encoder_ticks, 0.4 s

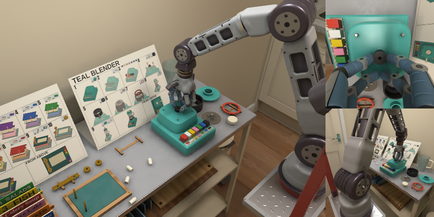R joints -14 22 107 1 51 13, 810 126 119, 1 2 -100, 100 1 1, 22, tips 18 -18 146, 18 20 146, -18 8 143, -18 -8 142. Torso joints 314. Base. Camera 139 881 924, 56 -54 -63, -68 -73 2
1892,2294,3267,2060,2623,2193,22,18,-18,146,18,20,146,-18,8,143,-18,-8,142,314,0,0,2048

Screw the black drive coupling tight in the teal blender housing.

1871,2277,3295,2046,2608,2836,7,19,-12,144,18,12,143,-18,10,143,-18,-10,143,314,0,0,2048
